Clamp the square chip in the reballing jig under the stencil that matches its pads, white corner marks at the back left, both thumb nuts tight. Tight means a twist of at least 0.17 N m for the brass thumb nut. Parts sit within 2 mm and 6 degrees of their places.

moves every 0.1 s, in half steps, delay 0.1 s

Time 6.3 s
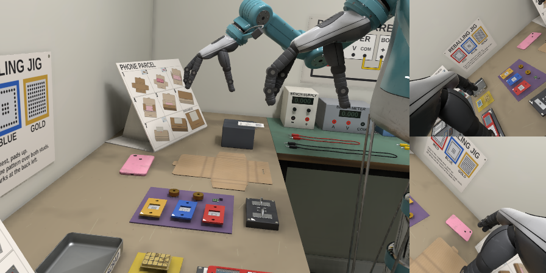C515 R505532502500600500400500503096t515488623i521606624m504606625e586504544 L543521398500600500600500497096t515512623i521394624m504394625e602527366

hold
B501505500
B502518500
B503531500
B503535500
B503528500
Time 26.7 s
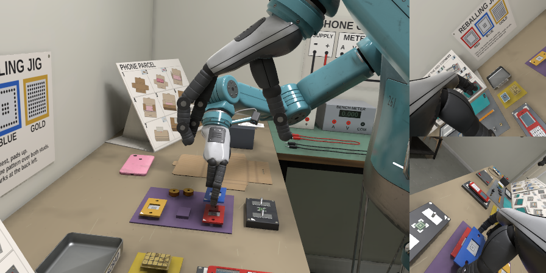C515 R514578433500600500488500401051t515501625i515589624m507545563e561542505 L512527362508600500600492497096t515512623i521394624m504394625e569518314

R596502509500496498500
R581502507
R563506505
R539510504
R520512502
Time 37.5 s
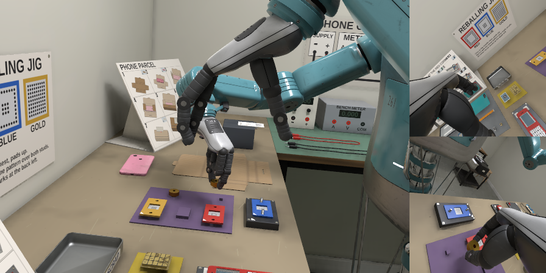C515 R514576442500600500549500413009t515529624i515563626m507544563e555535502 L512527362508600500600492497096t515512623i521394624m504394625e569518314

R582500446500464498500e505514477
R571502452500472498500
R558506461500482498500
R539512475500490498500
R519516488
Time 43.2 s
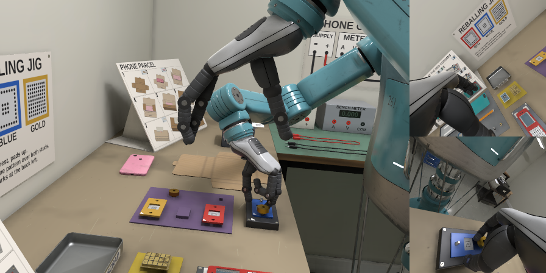C515 R535582433500600500573500431019t515521624i516568625m506543574e560542500 L512527362508600500600492497096t515512623i521394624m504394625e569518314

R449498478i498501500
R455500507i499497500
R475500529i500496500
R507500540i500496500e505502542
R537500538
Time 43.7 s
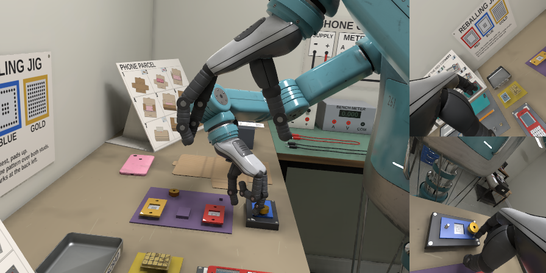C515 R526582431500600500573500431023t515521624i514576626m506543574e556538494 L512527362508600500600492497096t515512623i521394624m504394625e569518314

R552504518i501498500
R551504490i501504500
R526502465i500506500
R497502452i499508501
R467500457
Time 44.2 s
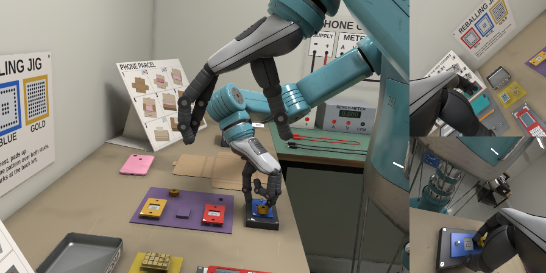C515 R535583433500600500573500431019t515521624i517568625m506543574e559541501 L512527362508600500600492497096t515512623i521394624m504394625e569518314

R449500476i498501500
R455500507i499496499
R473498531
R507500542i500497500
R537500538i500497500
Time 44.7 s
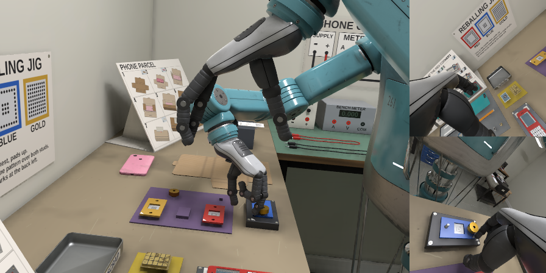C515 R526582431500600500573500431023t515521624i515575625m506543574e556537494 L512527362508600500600492497096t515512623i521394624m504394625e569518314

R554504518
R553504490i501504501
R526502463
R494502450i500506501
R465500460i499504500
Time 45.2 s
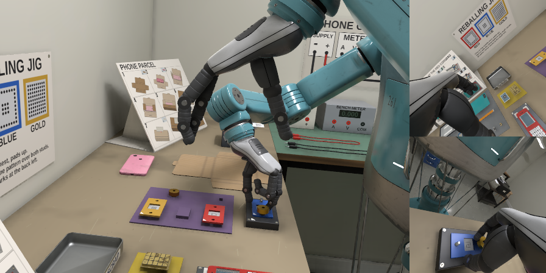C515 R535583433500600500573500431020t515521624i516570625m506543574e560541500 L512527362508600500600492497096t515512623i521394624m504394625e569518314

R447500478
R453500507i499497500
R473498531i499497500
R509500545
R539500544i500498500
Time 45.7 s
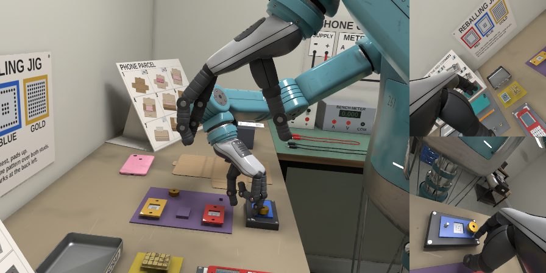C515 R526582431500600500573500431022t515521624i515575626m506543574e556537493 L512527362508600500600492497096t515512623i521394624m504394625e569518314

R555502520i501499500
R553502488i501503500
R526502461i500504500
R494502450
R463500460
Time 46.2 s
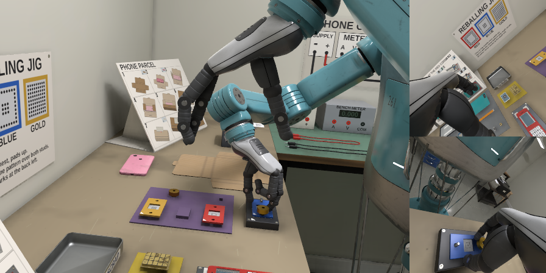C515 R536583433500600500573500431021t515521624i516571625m506543574e560542500 L512527362508600500600492497096t515512623i521394624m504394625e569518314

R447500480i499499500
R453500511i499497500
R472498533
R507498545i500498500
R537500542
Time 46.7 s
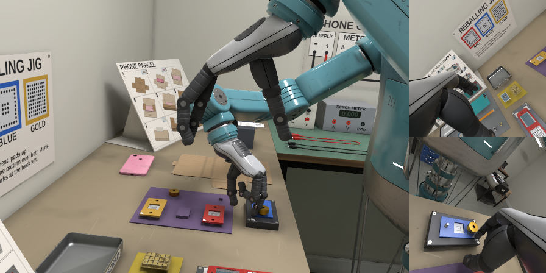C515 R526583431500600500573500431022t515521624i515574626m506543574e556537493 L512527362508600500600492497096t515512623i521394624m504394625e569518314

R555502520
R555502488
R533502458i500504500
R512502446i499503500
R502500464
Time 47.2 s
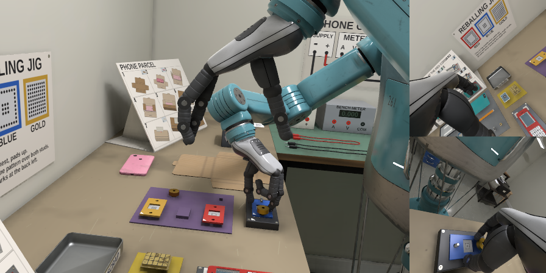C515 R536582432500600500572500431021t515521624i516572625m506543574e560542500 L512527362508600500600492497096t515512623i521394624m504394625e569518314

Ri499500500
Ri500499500
R500500500
R494500499
R468500498
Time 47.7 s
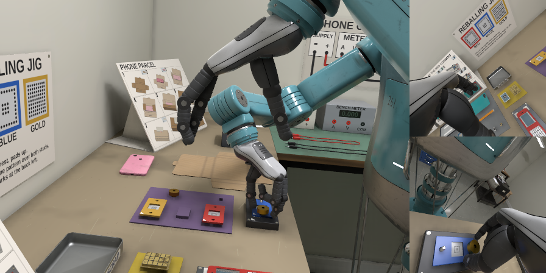C515 R536582427500600500572500431021t515521624i515573625m506543574e560542496 L512527362508600500600492497096t515512623i521394624m504394625e569518314

R442500501
R444500516
R466500536
R507500545e505502544
R539500542
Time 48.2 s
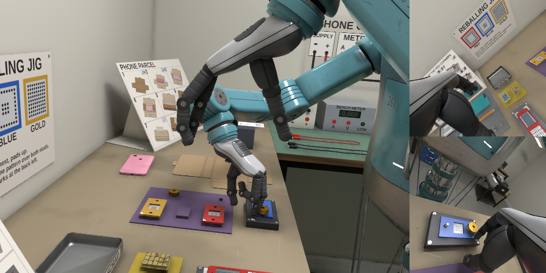C515 R526583431500600500573500431021t515521624i515573625m506543574e556538493 L512527362508600500600492497096t515512623i521394624m504394625e569518314

R555502520
R553502490i500504501
R524500461i500504501
R492500451i500503500
R463500462i499501500
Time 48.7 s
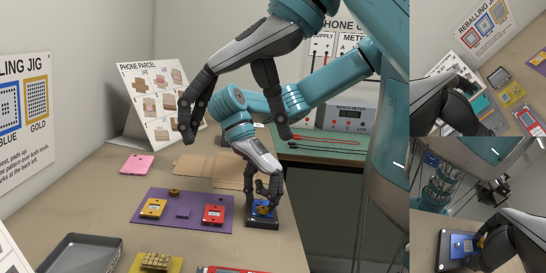C515 R535583433500600500573500431021t515521624i516572626m506543574e560541500 L512527362508600500600492497096t515512623i521394624m504394625e569518314

R448500482
R453500511i499496500
R474500533
R507500545i500498500
R537500542
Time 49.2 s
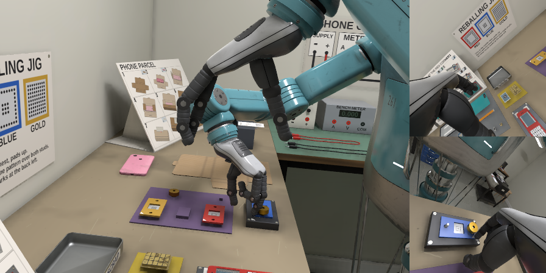C515 R526583431500600500573500431022t515521624i515573626m506543574e556537494 L512527362508600500600492497096t515512623i521394624m504394625e569518314

R554502518
R555502488
R536500460i500505500
R514500446
R502500462
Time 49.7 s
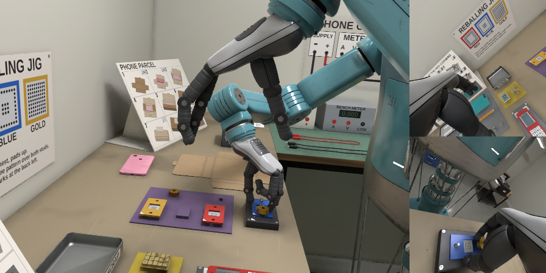C515 R536582432500600500572500431021t515521624i515572626m506543574e560542500 L512527362508600500600492497096t515512623i521394624m504394625e569518314

Ri500499500
Ri500499500
hold
R500498500t500501500i500499500
R500490500t500504500i500496500
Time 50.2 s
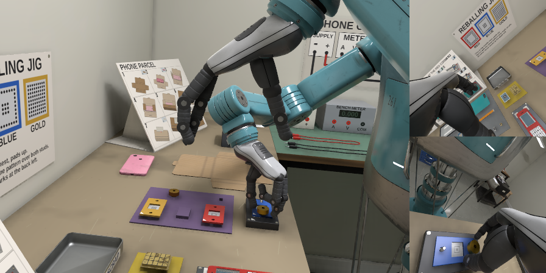C515 R536582428500600500572500431021t515521624i515573625m506543574e559542496 L512527362508600500600492497096t515512623i521394624m504394625e569518314

R496478502t500501500i500499500
R477470513500506500500t500504499i500496499
R456468523500518500500t500499500i500501500
R431478534500534500500t500498500
R414492544500550500500
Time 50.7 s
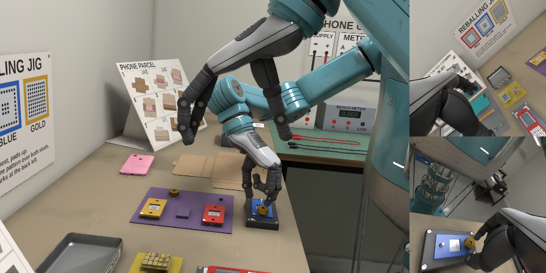C515 R532577430500600500568500427017t515525624i516570625m506543574e558539498 L512527362508600500600492497096t515512623i521394624m504394625e569518314

R405498547500560500500
R405500549500564500500
R405500547500564502500
R405500547500564502500
R408502545500562500500
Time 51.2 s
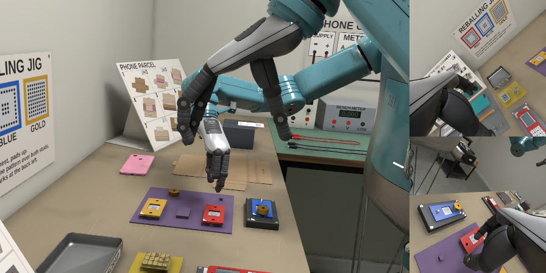C515 R508576442500600500523500403020t515522624i516572625m506543574e557536504 L512527362508600500600492497096t515512623i521394624m504394625e569518314

R416504542500556500500
R435514532500540502500
R456526521500524502500
R479530510
R492522503
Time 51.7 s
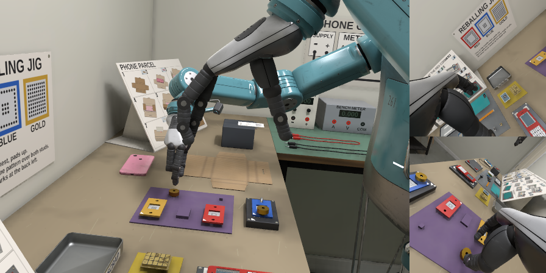C515 R489579452501600499481499402020t515522624i516572625m506543574e555533504 L512527362508600500600492497096t515512623i521394624m504394625e569518314

R498514500502500502500
hold
hold
hold
R502508498500502500500
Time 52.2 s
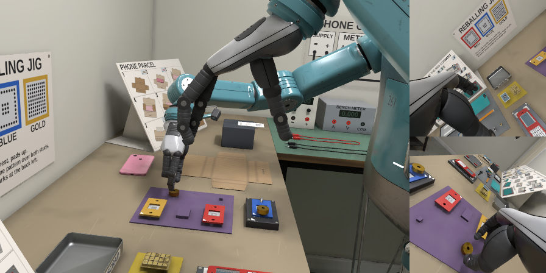C515 R488582452500600500480500402020t515522624i516572625m506543574e555533503 L512527362508600500600492497096t515512623i521394624m504394625e569518314

R502516498
R502520498
R500522498
R500518498
R500512500
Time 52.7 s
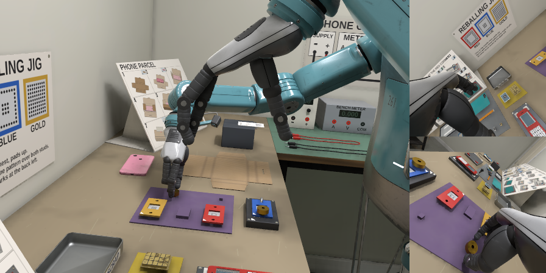C515 R488586452500600500479500402020t515522624i516572625m506543574e556535502 L512527362508600500600492497096t515512623i521394624m504394625e569518314

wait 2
Ri499500500
hold
Rt500502500i499498500
Rt500504500i500495500
hold
Rt500504500i500494500
Rt500503500i500494500
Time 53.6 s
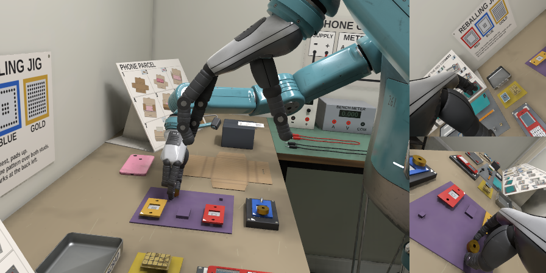C515 R488587452500600500479500402016t515525624i515569626m506543574e556535502 L512527362508600500600492497096t515512623i521394624m504394625e569518314

Rt500503501i500494500
Rt500503500i501493499
Rt500499500i500497499
Rt500504499i501494499m500500499
Rt501508498i501491498m500500497
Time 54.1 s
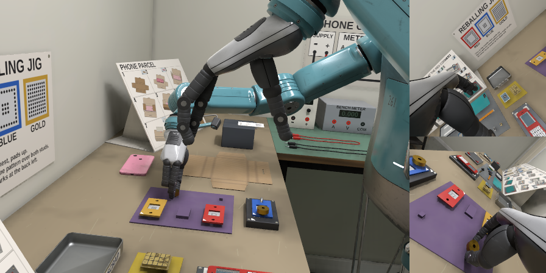C515 R488587452500600500479500402011t515527625i515564626m506543574e556535502 L512527362508600500600492497096t515512623i521394624m504394625e569518314

Rt501512497i502489497
Rm500500497
Rt501511497i502488496m500500497
Rm500500497
Ri501489497m500500497
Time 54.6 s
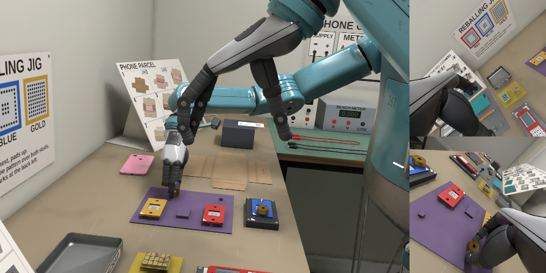C515 R488587452500600500479500402009t515529624i516563626m506544570e556535502 L512527362508600500600492497096t515512623i521394624m504394625e569518314

hold
R500492500m500500497
R502480500
R504462498498494500500m500500497e494486517
R514450496498486500500e492484519
